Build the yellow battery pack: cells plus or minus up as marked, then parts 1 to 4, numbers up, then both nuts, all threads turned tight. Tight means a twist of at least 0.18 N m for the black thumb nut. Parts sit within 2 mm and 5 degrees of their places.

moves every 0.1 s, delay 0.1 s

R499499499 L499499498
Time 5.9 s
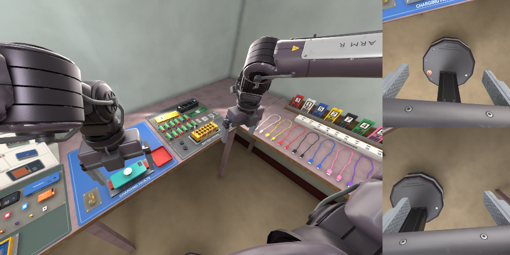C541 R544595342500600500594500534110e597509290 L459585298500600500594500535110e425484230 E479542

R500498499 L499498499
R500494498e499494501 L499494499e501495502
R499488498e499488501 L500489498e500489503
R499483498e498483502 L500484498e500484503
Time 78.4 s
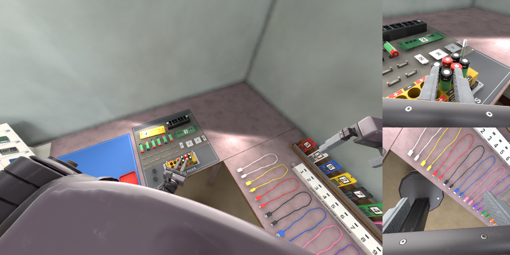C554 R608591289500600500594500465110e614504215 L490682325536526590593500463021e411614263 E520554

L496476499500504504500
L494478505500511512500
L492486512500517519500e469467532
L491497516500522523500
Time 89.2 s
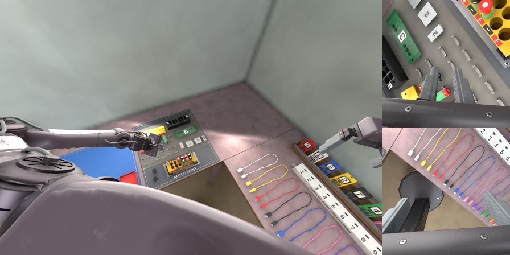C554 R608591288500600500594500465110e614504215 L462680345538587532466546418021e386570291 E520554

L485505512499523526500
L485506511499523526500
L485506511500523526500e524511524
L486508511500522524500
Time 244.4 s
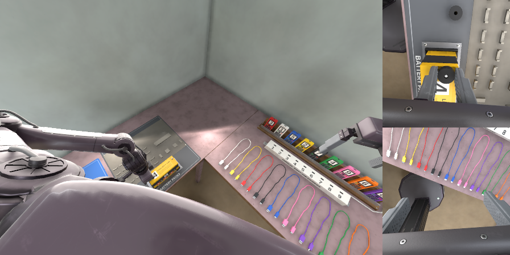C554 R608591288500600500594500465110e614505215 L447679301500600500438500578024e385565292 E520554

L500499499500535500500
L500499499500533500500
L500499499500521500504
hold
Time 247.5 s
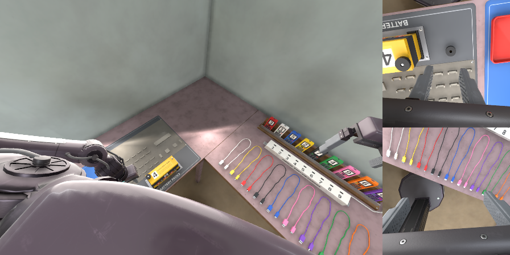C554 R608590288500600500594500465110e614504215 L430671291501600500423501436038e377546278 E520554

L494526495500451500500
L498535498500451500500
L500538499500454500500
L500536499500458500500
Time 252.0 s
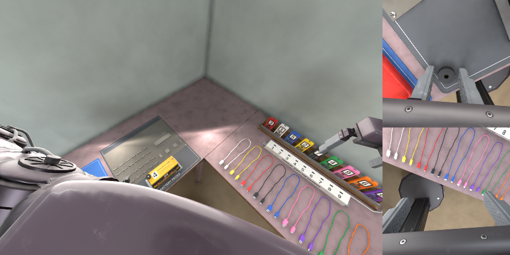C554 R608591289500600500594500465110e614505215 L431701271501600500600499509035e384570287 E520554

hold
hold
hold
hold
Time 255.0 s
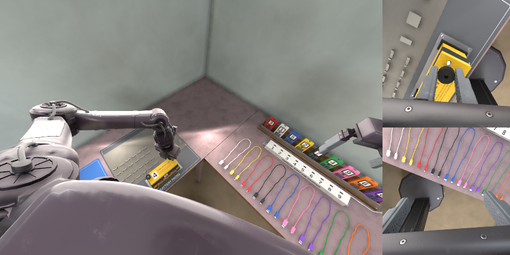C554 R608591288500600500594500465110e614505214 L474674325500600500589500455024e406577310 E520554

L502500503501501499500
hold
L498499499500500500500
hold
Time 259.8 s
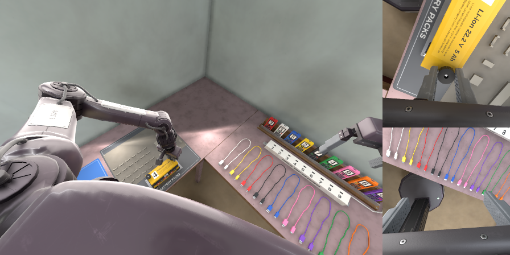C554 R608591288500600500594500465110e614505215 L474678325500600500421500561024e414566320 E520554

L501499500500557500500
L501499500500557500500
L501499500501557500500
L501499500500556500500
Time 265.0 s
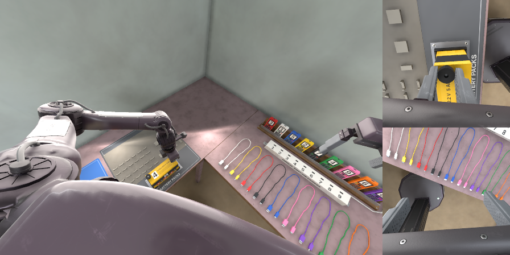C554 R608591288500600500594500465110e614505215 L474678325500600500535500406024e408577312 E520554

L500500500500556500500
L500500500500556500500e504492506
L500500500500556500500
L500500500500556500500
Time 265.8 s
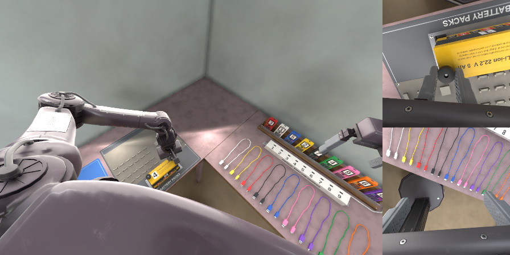C554 R608591288500600500594500465110e614505215 L474678325500600500402500480024e411571316 E520554

L500500500500556500500
L500500500500556500500
L500500500500556500500e508491507
L500500500500556500500
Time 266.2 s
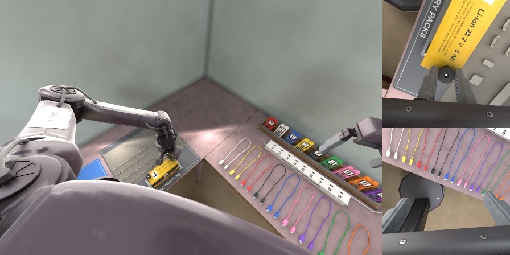C554 R608591288500600500594500465110e614505215 L474678325500600500415500552024e411569318 E520554

L500500500500557500500
L500500500501556500500
L500500500501556500500
L500500500500556500500e509490507
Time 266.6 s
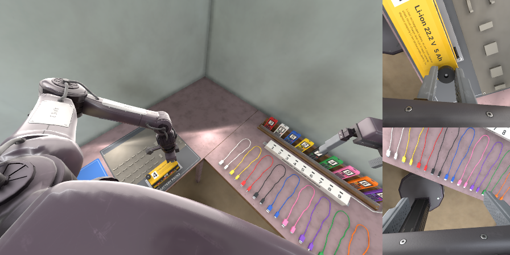C554 R608591288500600500594500465110e614505215 L474678325500600500484500599024e414565320 E520554

L500500500500556500500
L500500500501556500500
L500500500501552500500
L500500500501532500500
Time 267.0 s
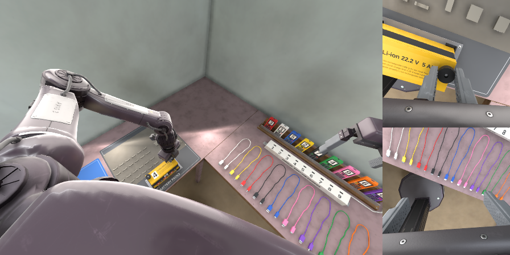C554 R608591288500600500594500465110e614505215 L474678325500600500571500570024e418560323 E520554

L500500500501511500500
hold
hold
L500500500500497500510
L500500500500492500508
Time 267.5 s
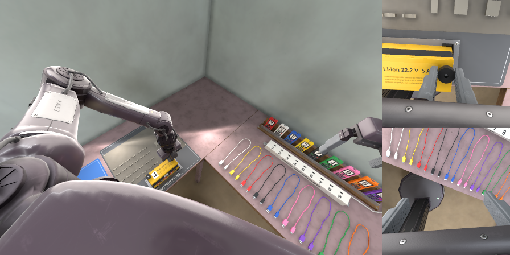C554 R608591288500600500594500465110e614505215 L474678325500600500577500563024e418559323 E520554

L500500500501473500500
L500500500501453500500e497508497
L499500499500445500500
L499499499500444500500
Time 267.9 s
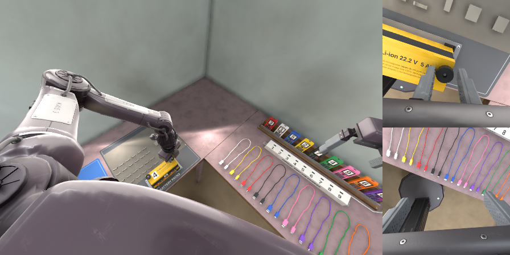C554 R608591288500600500594500465110e614505215 L475678325500600500547500588032e417561322 E520554

L499500498500444500500
L499500498500443500500
L499499499500443500500e497507497
L500499499501444500500
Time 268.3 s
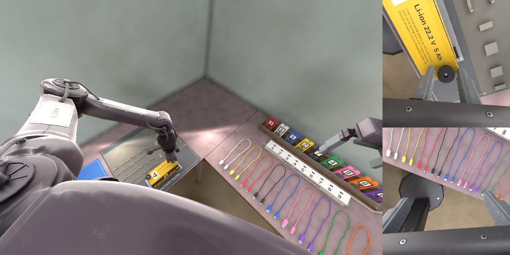C554 R608591288500600500594500465110e614505214 L474678325500600500453500589032e413567319 E520554

L500499499501444500500
L499500499500444500500
L499500500500444500500
L499500499500444500500e498506497
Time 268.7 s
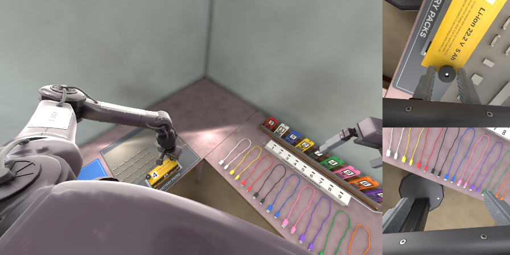C554 R608591288500600500594500465110e614505214 L474678325500600500403500523032e411570317 E520554

L499500499500444500500
L500499499500444500500
L500499499501444500500
L499500499501444500500
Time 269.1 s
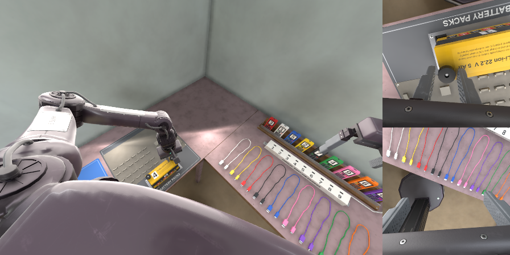C554 R608591288500600500594500465110e614505214 L474678325500600500414500450032e410573315 E520554

L499500499500443500500e498505497
L499499499500444500500
L500499499500444500500
L500500499500444500500
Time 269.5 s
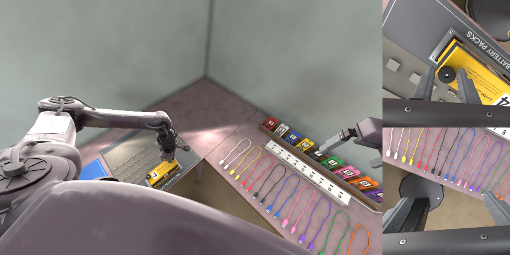C554 R608591288500600500594500465110e614505215 L474678325500600500492500400032e408577312 E520554

L500500499500444500500
L499500499500443500500e499505497
L499499499501443500500
L500499499501444500500
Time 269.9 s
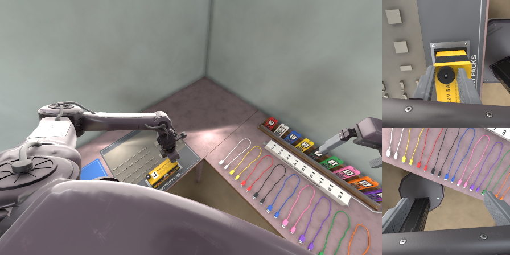C554 R608591288500600500594500465110e614505215 L474678325500600500563500422032e408579311 E520554

L500500499500444500500
L500500499500448499500e500505497
L500499499500468499500
L499499499500489500500
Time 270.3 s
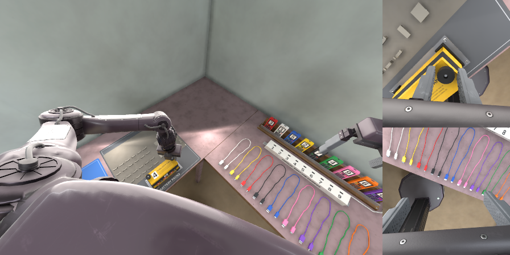C554 R608591288500600500594500465110e614505215 L474678325500600500600500495032e407582309 E520554

hold
hold
L500500499500503500493
L500500499500508500500
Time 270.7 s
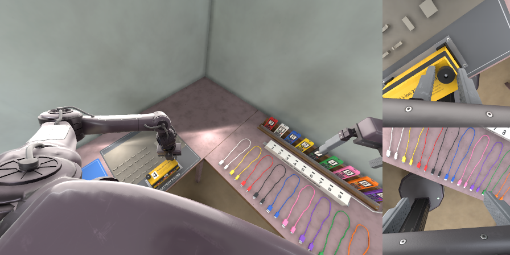C554 R608591288500600500594500465110e614505215 L474678325500600500600500505032e407582309 E520554

L499499499500527500500
L499499499500546500500
L499499500500554500493
L500500499500556500500e503492507
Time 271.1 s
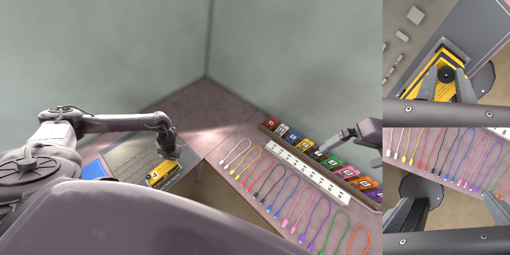C554 R608591288500600500594500465110e614505215 L474678325500600500594500466025e407581310 E520554

L500500499500556500500
L500500500500557500493
L500500500500557500504
L500500500500556500500
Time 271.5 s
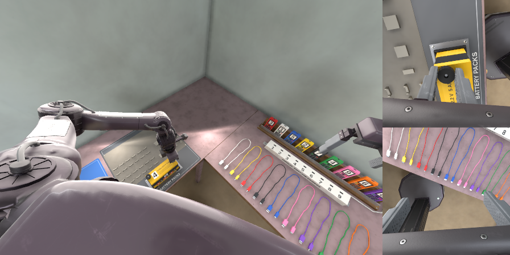C554 R608591288500600500594500465110e614505215 L474678325500600500535500406024e408578312 E520554

L499500500500556500500e504492506
L500500500500556500500
L500500500500556500500
L500500500500556500500
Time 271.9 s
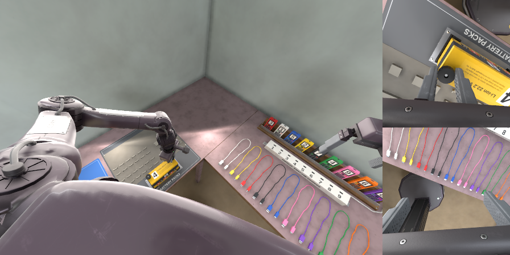C554 R608591288500600500594500465110e614505215 L474679325500600500451500413024e409575314 E520554

L500500500500556500500
L500500500500556500500e506492507
L500500500500556500500
L500500500500556500500
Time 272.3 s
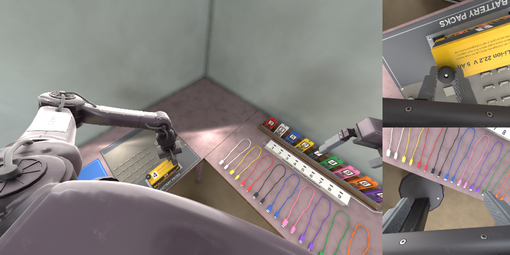C554 R608591288500600500594500465110e614505215 L474679325500600500402500480024e410571316 E520554

L500500500500556500500
L500500500500556500500e508491507
L500500500500557500500
L500500500500557500500
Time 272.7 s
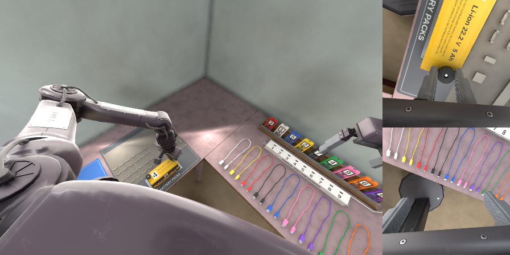C554 R608591288500600500594500465110e614505215 L474679325500600500428500569024e413567319 E520554

L500500500501556500500
L500500500501556500500
L500500500500556500500e510491507
L500500500500556500500
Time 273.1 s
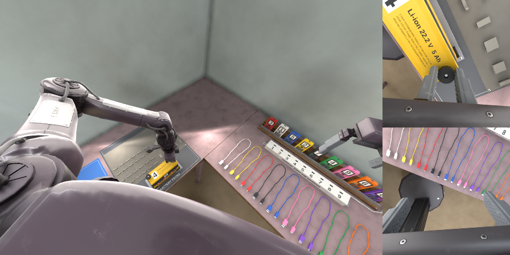C554 R608591288500600500594500465110e614505215 L474679325500600500506500600024e415563321 E520554

L500500500500556500500
L500500500500552500500
L500500500500532500500
L500500500500511500500
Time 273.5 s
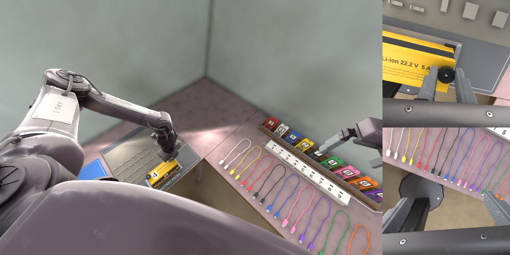C554 R608591288500600500594500465110e614505215 L474679325500600500571500571024e418560323 E520554

hold
hold
L500500500500497500510
L500500500500492500508e502500501
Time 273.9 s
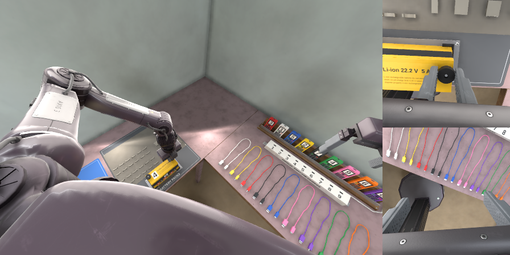C554 R608591288500600500594500465110e614505215 L474679325500600500577500563024e418560323 E520554

L500500500500473500500
L500500500500453500500
L499500498500445500500
L499499498500443500500
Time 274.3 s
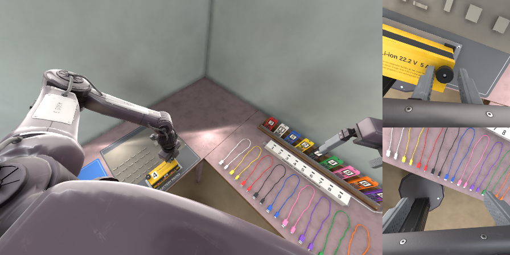C554 R608591288500600500594500465110e614505215 L474679325500600500547500588034e417562322 E520554

L499499499501443500500e496509496
L499500499501444500500
L500500499500444500500
L500499499500444500500
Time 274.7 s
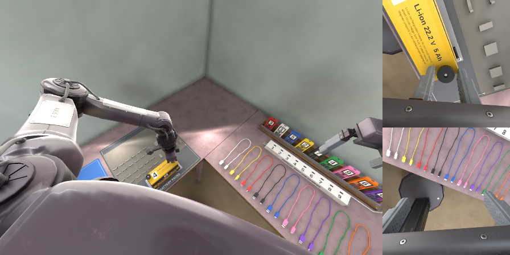C554 R608591288500600500594500465110e614505214 L474679325500600500463500593032e414566319 E520554

L499499499500444500500e497506497
L499500499500444500500
L499500499500444500500
L499499499501444500500
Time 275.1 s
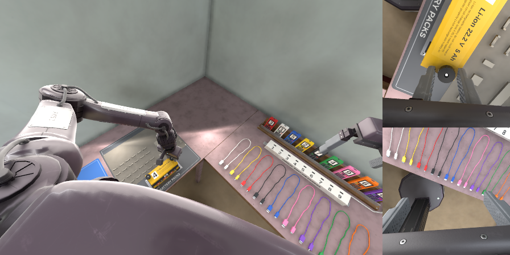C554 R608591288500600500594500465110e614505214 L474678325500600500405500533032e412569317 E520554

L500499499501444500500
L499500499500444500500e499506497
L499500500500444500500
L500500499500444500500
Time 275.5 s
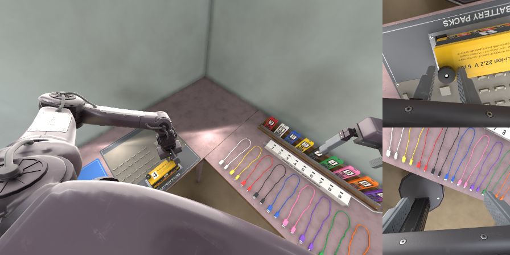C554 R608591288500600500594500465110e614505215 L474679325500600500420500441032e410574315 E520554

L500500499500444500500
L499499499500443500500
L499499499500443500500e499505497
L499500499501444500500
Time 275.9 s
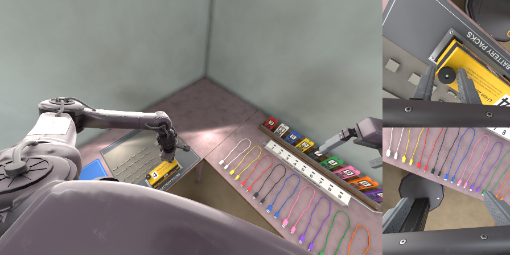C554 R608591288500600500594500465110e614505214 L474679325500600500482500402032e409576313 E520554

L500500499501444500500
L500499499500444500500
L500499499500444500500e500505498
L500500499500444499500
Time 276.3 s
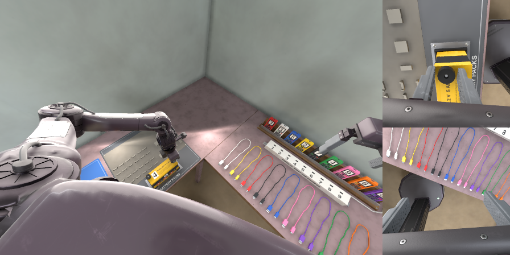C554 R608591288500600500594500465110e614505215 L474679325500600500571500430032e408580310 E520554

L500499499500444499500
L499499499500448500500
L499500499500468500500
L500500499500489500500
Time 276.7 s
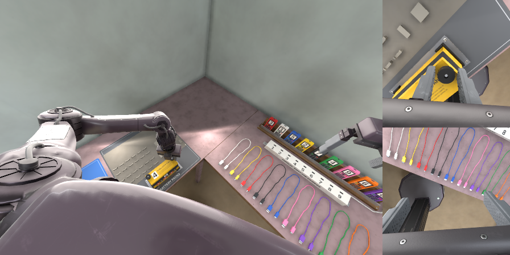C554 R608591288500600500594500465110e614505215 L474679325500600500600500501032e407582308 E520554

hold
L500499499500500500500
hold
L499499499500501500493
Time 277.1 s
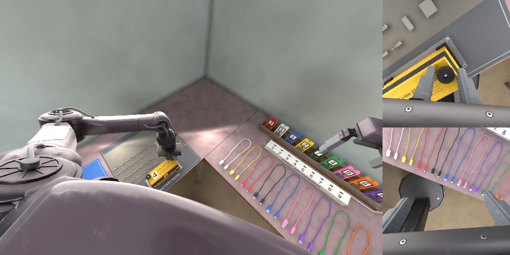C554 R608591288500600500594500465110e614505215 L474679325500600500600500505032e407582308 E520554

L499499499500502500500
L499499499500508500500
L499500499500527500493
L499500499500546500500e502493506
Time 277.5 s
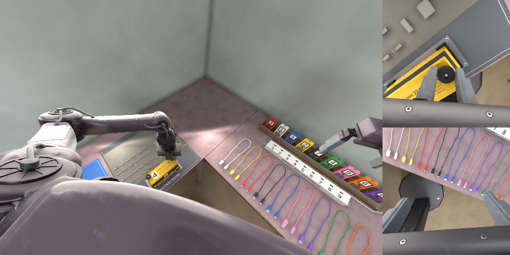C554 R608591288500600500594500465110e614505215 L474679325500600500599500485025e407582309 E520554

L499500499500554500500
L499500499500556500493
L499500500500556500504
L499500500500556500500e503493506
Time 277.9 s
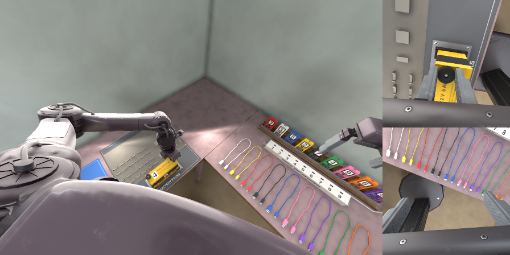C554 R608591288500600500594500465110e614505215 L474679325500600500563500423025e407579310 E520554

L499500500500556500500
L499500500500556500500
L499500500500556500500
L499500500500556500500e505492507
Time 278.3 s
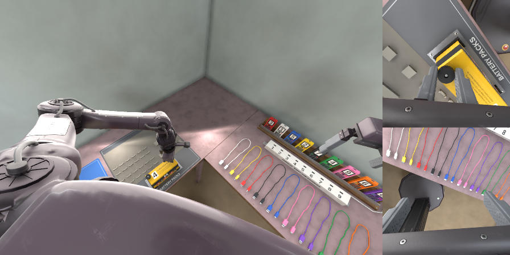C554 R608591288500600500594500465110e614505215 L474679325500600500472500404025e408576313 E520554

L499500500500556500500
L499500500500556500500
L499500500500556500500
L499500500500556500500e505492506
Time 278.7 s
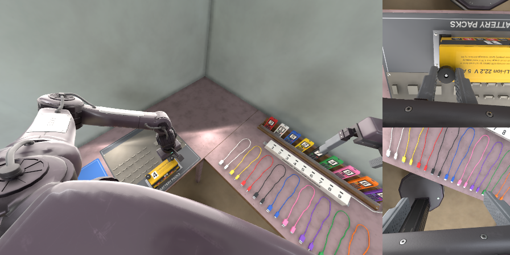C554 R608591288500600500594500465110e614505215 L474678325500600500409500458025e410573315 E520554

L499500500500556500500
L499500500500556500500
L500500500500557500500
L500500500500556500500e507491507
